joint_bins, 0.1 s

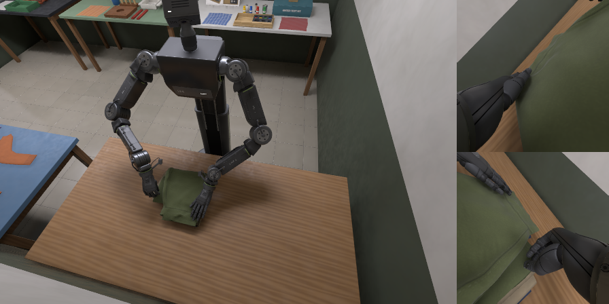R joints 41 39 -69 92 35 -45 34, 532 -124 68, -2 5 -100, 91 41 0, 6, tips 13 30 105, 17 49 105, 3 49 105, -10 49 103, -23 50 92. L joints 33 32 -69 84 -1 -38 63, 545 112 16, 21 -5 -98, -94 25 -22, 25, tips 47 -87 62, 23 -120 82, 4 -129 86, -15 -122 82, -34 -103 71. Torso joints 841. Base. Camera 878 362 1045, -55 -15 -82, -21 98 -4

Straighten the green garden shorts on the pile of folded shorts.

128 128 128 128 128 128 128 18 128 128 128 128 128 128 128 128 128 128 128 128 128 128 128 127 128 128 127 127 129 128 77 128 128 128 128 128 128 128 128 128 128 128 128 128 128 128 128 128 128 128
